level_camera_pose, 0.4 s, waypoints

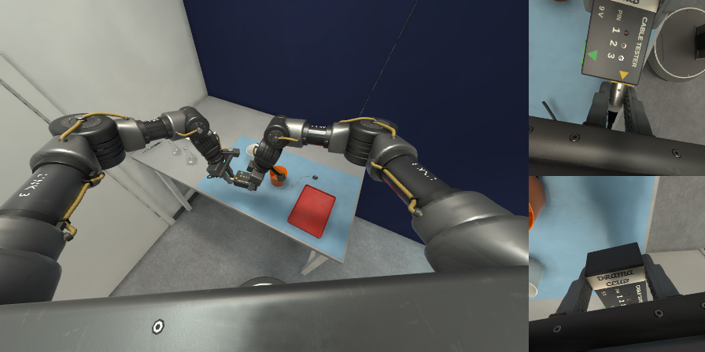R -46 611 418, -29 95 9, -28 0 -96, 60. L -142 610 433, 29 95 -8, -28 0 -96, 19. Base. Camera 1588, 0 81 59, 100 0 0
R488653354471595509472500404060 L464653358529595492472500404019 B500500500

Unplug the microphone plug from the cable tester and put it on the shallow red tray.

R488652354470595509472500404050 L464653358530595492472500404000
